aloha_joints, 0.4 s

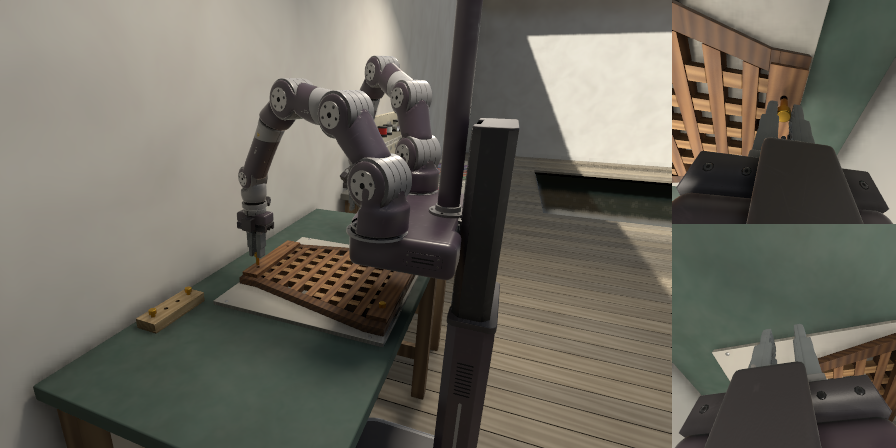R joints 39 17 35 108 0 20 52, 310 -389 130, 0 0 -100, -100 1 0, 25. L joints -20 36 33 79 0 32 109, 464 41 93, 0 0 -100, 100 -1 0, 17. Torso joints 803. Base. Camera -165 973 566, 36 -87 -33, -92 -38 1
[-0.350, 0.634, 0.572, 1.373, 0.000, 0.563, 1.907, 0.18, 0.676, 0.302, 0.609, 1.885, 0.002, 0.346, 0.900, 0.26, 0.803, 0.000, 0.000, 0.000]

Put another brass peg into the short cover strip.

[-0.352, 0.657, 0.580, 1.362, 0.001, 0.535, 1.909, 0.00, 0.676, 0.302, 0.609, 1.885, 0.002, 0.345, 0.900, 0.26, 0.803, 0.000, 0.000, 0.000]
